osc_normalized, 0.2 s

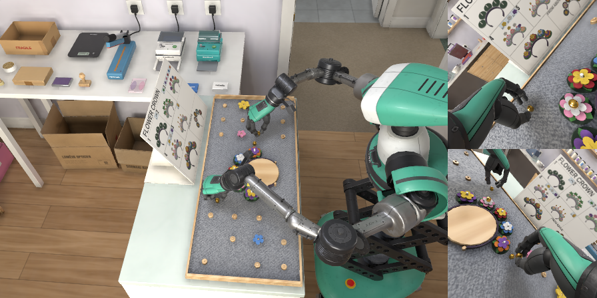R 529 -146 83, -1 0 -100, 94 35 -1, 6, tips 15 35 125, 24 56 126, 6 57 125, -10 41 57, -21 40 52. L 663 132 46, 0 0 -100, -95 32 0, 22, tips 15 -28 125, 24 -65 126, 6 -65 125, -10 -40 66, -22 -39 60. Base. Camera 515 883 1190, 10 -64 -76, -99 -9 -5

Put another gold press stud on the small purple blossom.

[0.045, 0.175, -0.025, 0.000, 0.000, 0.000, 1.00, 0.000, 0.000, 0.000, 0.000, 0.000, 0.000, -0.006, -0.007, -0.001, -0.002, 0.006, -0.005, -0.003, 0.006, -0.003, 0.000, 0.000, 0.000, 0.000, 0.000, 0.000, 0.54, 0.000, 0.000, 0.000, 0.000, 0.000, 0.000, 0.000, 0.000, 0.000, 0.000, 0.000, 0.000, 0.000, 0.000, 0.000, 0.000, 0.000, 0.000]
